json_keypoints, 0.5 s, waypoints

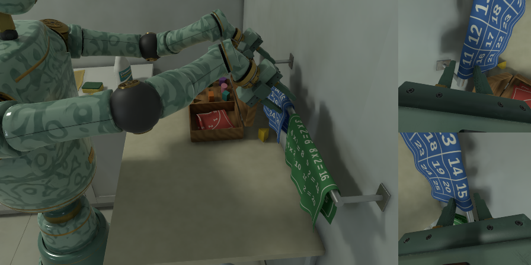R 701 -64 335, 76 -1 -65, 65 -1 76, 38. L 703 145 338, 76 -2 -65, -65 1 -76, 37. Base. Camera 437 -788 805, 4 80 -60, 100 -8 -4
{"right": {"points": [609.9, -63.5, 412.5, 682.6, -63.8, 312.8, 720.2, -64.4, 357.1]}, "left": {"points": [611.7, 147.5, 416.0, 684.3, 145.7, 316.3, 721.5, 145.2, 359.9]}, "base": [0.0, 0.0, 0.000]}

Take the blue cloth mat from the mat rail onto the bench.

{"right": {"points": [620.7, -64.0, 402.8, 694.6, -63.8, 304.4, 729.7, -63.9, 345.8]}, "left": {"points": [622.4, 146.6, 406.4, 694.8, 144.7, 306.5, 732.1, 144.2, 350.0]}}
